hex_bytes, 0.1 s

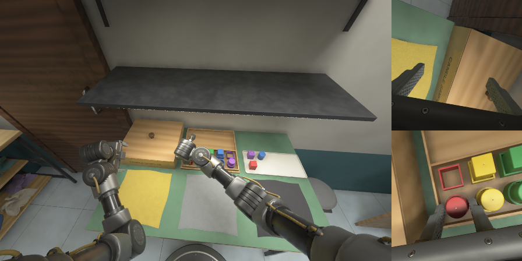R -35 682 450, 4 92 40, 100 0 -9, 43. L -355 613 409, 0 88 48, 0 -48 88, 110. Base. Head 0 46. Camera 1515, 0 72 70, 100 0 0

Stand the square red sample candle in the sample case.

83080D7998008008009C8800800800800800800000800800800800800
